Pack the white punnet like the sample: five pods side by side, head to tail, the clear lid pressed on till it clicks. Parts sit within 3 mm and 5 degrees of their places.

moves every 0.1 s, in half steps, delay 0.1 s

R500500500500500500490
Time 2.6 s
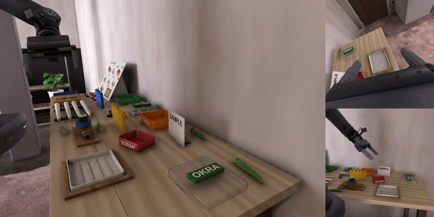C517 R424514384534566433409506460110e340426401

R489510518500498500500
R471526548500496500481
R459536568499496501500
R456542576499494501488
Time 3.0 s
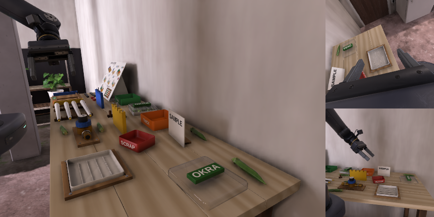C517 R419519393535565433410505458089e341426402

R456546576499494501500
R456548576499494501490
R454552577500494503500
R454554577500494503491
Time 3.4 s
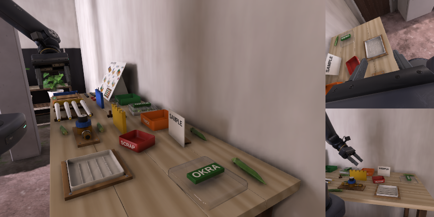C517 R409529410538564434412504453070e348427410

R456554576500494503500
R456556576500494503492
R456558573500494500500
R456560573500494500492
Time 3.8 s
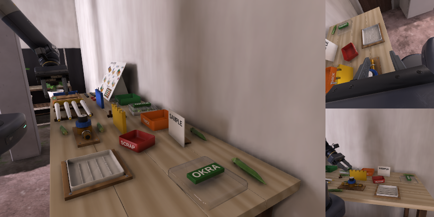C517 R400541426541564435414503449054e354431427

R457560572500494503500
R457562572500494503494
R460564569500494503500
R462564568500494503492
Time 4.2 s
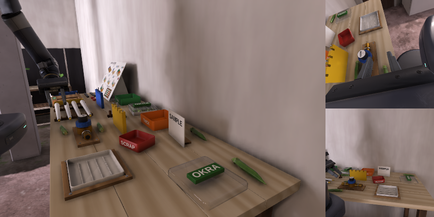C517 R392552440543563436416502445040e355437442

R462564565500494503500
R461564564500494500500
R468554551500496500500
R477542537
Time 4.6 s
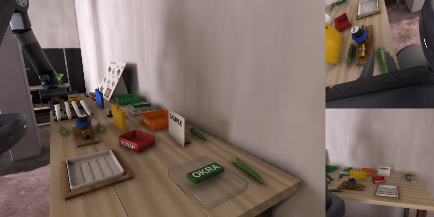C517 R384566454546562437419501442032e352448460

R486524521501498501500
hold
R500500500
hold
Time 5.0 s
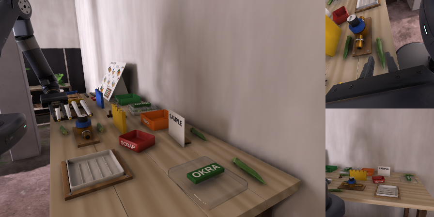C517 R381571458546563437419500441032e349454466

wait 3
R500498497
hold
hold
R503500494
R519510474
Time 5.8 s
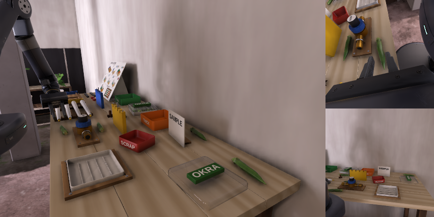C517 R381570458546563437419500441032e350454466

R537520449
R547526433
R548530431500500500494
R538536446
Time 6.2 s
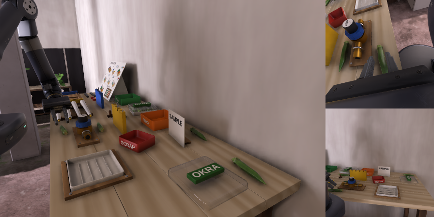C517 R390576445546563437419500441027e359456466

R523538466
R508524485
hold
hold
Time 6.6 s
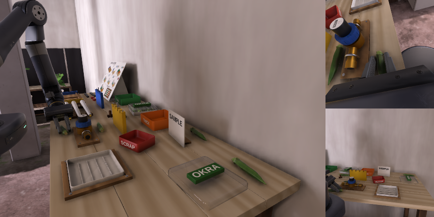C517 R393581441546563437419500441026e363460468

R500498500500500500490
hold
hold
hold
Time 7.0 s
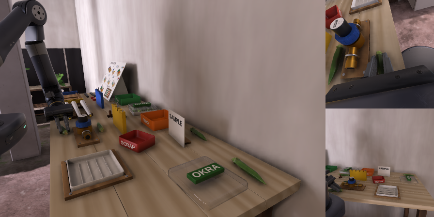C517 R393581441546563437419500441018e363460468

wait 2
R502474490500500500497
R504450478
R509440448500502500500
R517444421500504500500
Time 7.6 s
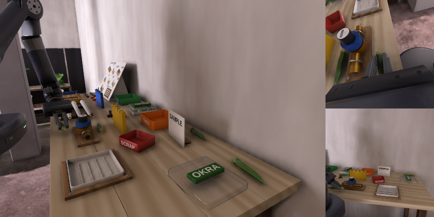C517 R394574438546563437419500441018e363455464

R524448408500504500500
R529454405500504500500
R536460407
R542468407499504499500
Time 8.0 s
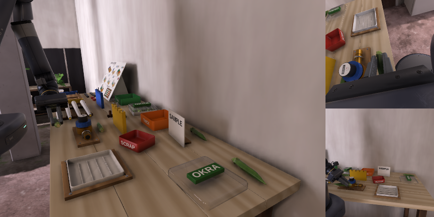C517 R401563415543563436417500444017e368442443

R547478410499504499500
R553484410499504499500
R557494415499504499500
R563502418499504499500
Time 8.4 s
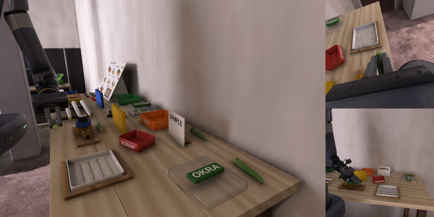C517 R412559397541563434415500447017e377439428

R570510422
R572516422500502500500
R575522428500504500500
R578528431499504499500
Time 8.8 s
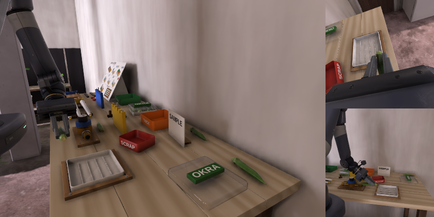C517 R427563380539564434414500449017e389442415

R579532435
R573534441499502499500
R560530453
R544522468500502500500
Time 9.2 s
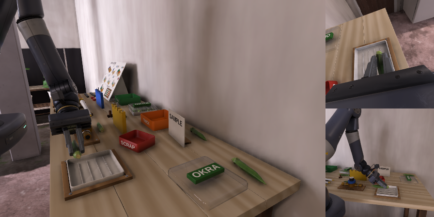C517 R440569368538563432413499451017e399448407

R522510485
R507502496
hold
R500500500
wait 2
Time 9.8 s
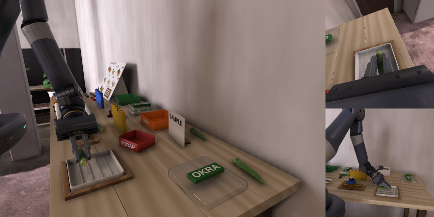C517 R445571365538563432413500451017e403452404

hold
R499500501
hold
R497500500
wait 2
R508508482
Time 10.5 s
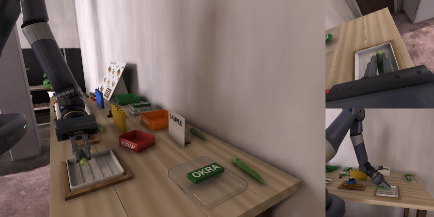C517 R445572365538563432413500451017e403452404

R517518468
R515526469
R511530479
R505528490501500501500
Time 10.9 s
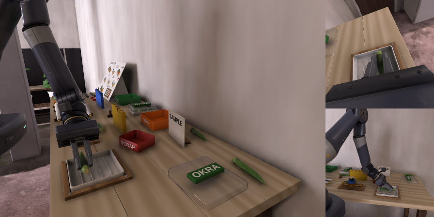C517 R447576360538563432413499451017e408457400

R502522496
R499510499
R497504500500500500508
hold
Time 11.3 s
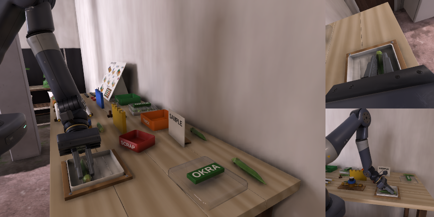C517 R448580359537564432413499451017e410459399

hold
R500498500
hold
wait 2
R497476508
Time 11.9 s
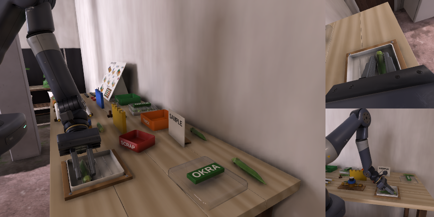C517 R448580359537564432413499451025e410460399

R492454521
R484448550500502497500
R479454577
R476454592501500499500
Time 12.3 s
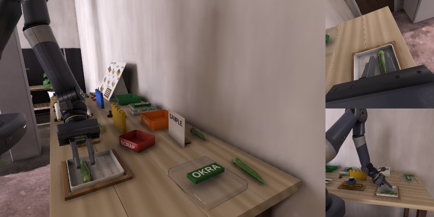C517 R446571367537563432412500452025e402451407

R477456590501500499500
R475456591501502499500
R476456592501502499507
R476460592501502499500
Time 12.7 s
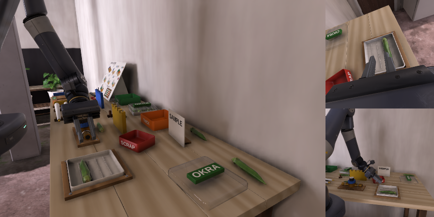C517 R441562387538563433412502452027e390444419

R475462594503502497500
R475468594
R475472597500500497500
R475480599500502497500
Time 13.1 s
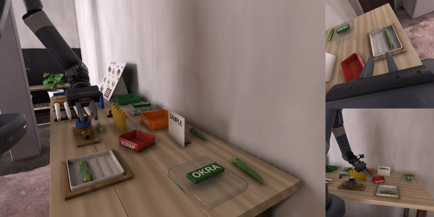C517 R436554408538563433412503453032e380441429

R473488598501502499500
R476500598501502499500
R475508599
R475518597503502497500
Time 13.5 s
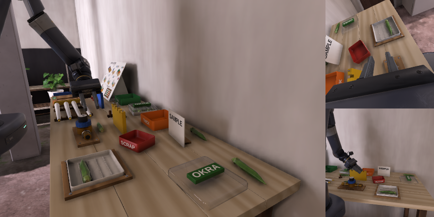C517 R431552427539563432411505454032e377442437

R475526594
R478536588501500499500
R477546587501500499500
R478552580503502497500
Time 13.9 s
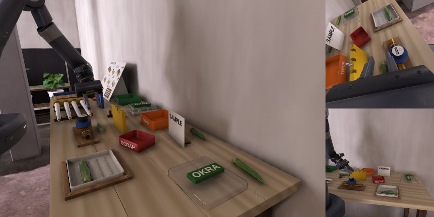C517 R425559451539563433411507455032e375452454

R483554570
R488546552501500499500
R492530532
R495516515
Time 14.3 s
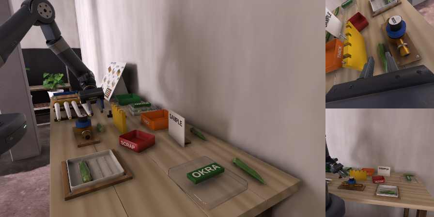C517 R422569465540562433411508455032e375462464

hold
hold
hold
hold
hold
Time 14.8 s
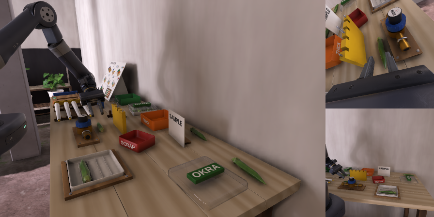C517 R421571466540563433411509455032e375463465

R499496496
hold
hold
hold
R514510471
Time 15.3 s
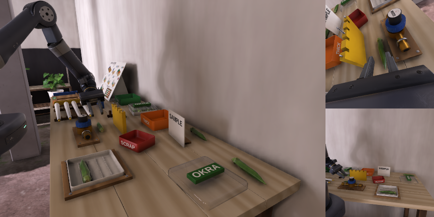C517 R421570466540563433411509455032e375462464

R526520443
R535526426
R534528428500500500494
R525534444
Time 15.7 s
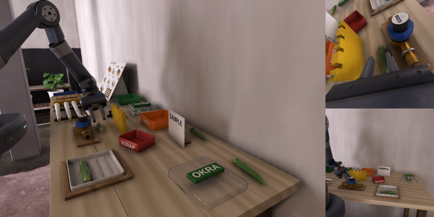C517 R428576452539563433411508455028e383463460

R513536467
R506522486
hold
R500500497
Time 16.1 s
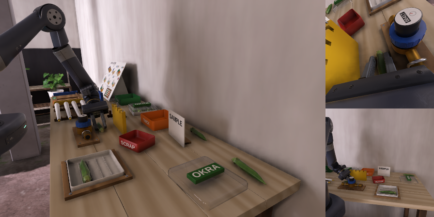C517 R430581448539563433411508455026e386466460

R499500499501500499490
hold
R499498499500500500500
hold
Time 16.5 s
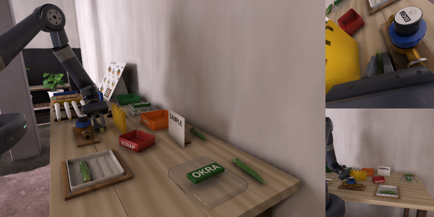C517 R430581448540563433411509456018e386466460

R500498497500500500497
hold
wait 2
R499474499
R500444497
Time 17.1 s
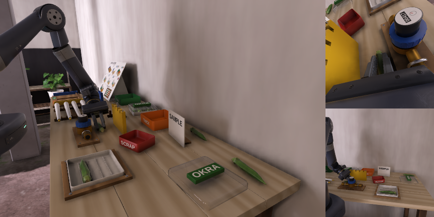C517 R430579448540563433411509456018e385465460

R502420490
R505408479499498499500
R512418457
R520434433497498500500
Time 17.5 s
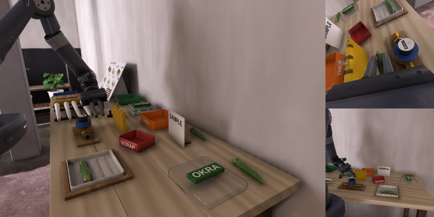C517 R432562443541562433411509454018e380452450

R527456415496498498500
R529478405
R531496401
R531508404499498499500
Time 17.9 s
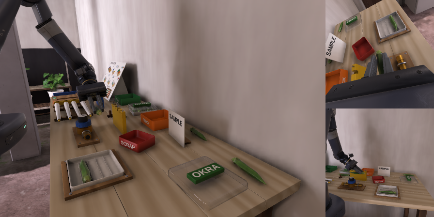C517 R438556424542561433412509453018e383446437

R532516402497498497500
R532520405
R531524406499498499500
R529528405497498500500
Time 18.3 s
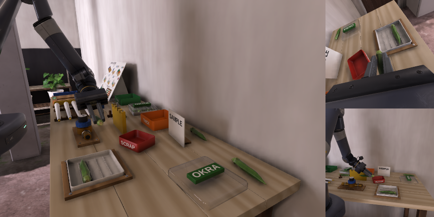C517 R445560403543560432413509452018e391447428

R531530406
R529530408499498499500
R528528409
R528528412499500499500
